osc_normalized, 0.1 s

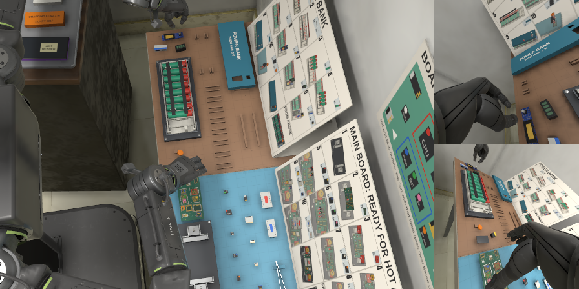R 412 27 936, 0 0 -100, 76 65 0, 81, tips 13 -10 103, 18 89 104, 3 90 105, -10 90 102, -24 88 86. L 465 510 900, 0 0 -100, -93 -38 0, 7, tips 13 -25 104, 13 -53 105, 5 -37 62, -8 -34 56, -18 -33 50. Base. Camera 417 -417 2140, 7 39 -92, 99 -16 1

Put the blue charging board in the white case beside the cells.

[0.000, 0.000, 0.000, 0.000, 0.000, 0.000, -1.00, 0.000, 0.000, 0.000, 0.000, 0.000, 0.000, 0.000, 0.000, 0.000, 0.000, 0.000, 0.000, 0.000, 0.000, 0.000, 0.000, 0.000, 0.000, 0.000, 0.000, 0.000, 0.86, 0.000, 0.000, 0.000, 0.000, 0.000, 0.000, 0.000, 0.000, 0.000, 0.000, 0.000, 0.000, 0.000, 0.000, 0.000, 0.000, 0.000, 0.000]
